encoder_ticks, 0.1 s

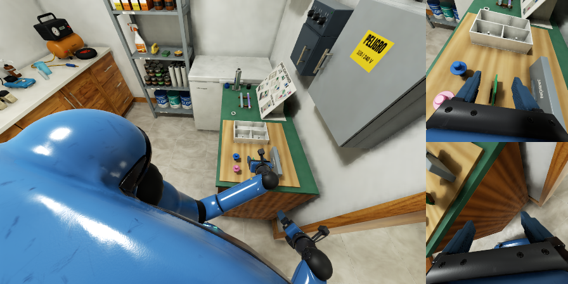R joints 4 -31 132 16 -67 -173, 375 -181 36, 58 21 -79, -12 -93 -34, 94. L joints -35 7 102 -46 -84 -121, 554 78 96, 68 40 -61, 51 -86 0, 64. Torso joints 672. Base. Camera 92 42 771, 50 35 -79, 57 -82 0
2098,1699,3550,2231,1290,85,94,1648,2130,3213,1521,1089,676,64,672,0,0,2048

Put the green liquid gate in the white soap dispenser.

2097,1699,3550,2231,1290,85,94,1649,2120,3178,1519,1126,704,39,672,0,0,2048
